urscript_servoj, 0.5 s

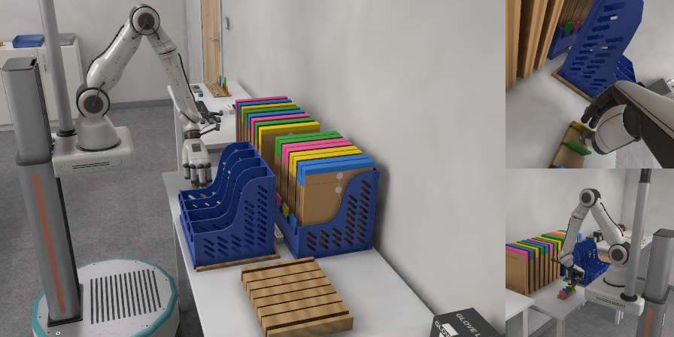R joints -2 31 133 -81 47 144, 443 -125 60, 0 0 -100, -3 -100 0, 15, tips 21 49 177, 34 84 178, 9 84 178, -14 57 94, -31 55 84. Torso joints 593. Base. Camera 111 -1868 958, 27 87 -42, 96 -30 0
servoj([-0.0266, 0.5442, 2.3281, -1.4082, 0.8226, 2.5152])
rq_move(228)
set_thumb([0.021, 0.049, 0.177])
set_index([0.034, 0.084, 0.178])
set_middle([0.009, 0.084, 0.178])
set_ring([-0.014, 0.057, 0.094])
set_little([-0.031, 0.055, 0.084])
set_torso([0.593])
set_base([0.000, 0.000, 0.0000])

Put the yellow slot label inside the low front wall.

servoj([-0.0274, 0.5645, 2.3242, -1.4260, 0.8157, 2.5432])
rq_move(247)
set_thumb([0.021, 0.056, 0.177])
set_index([0.034, 0.078, 0.178])
set_middle([0.009, 0.079, 0.178])
set_ring([-0.014, 0.057, 0.093])
set_little([-0.030, 0.056, 0.084])
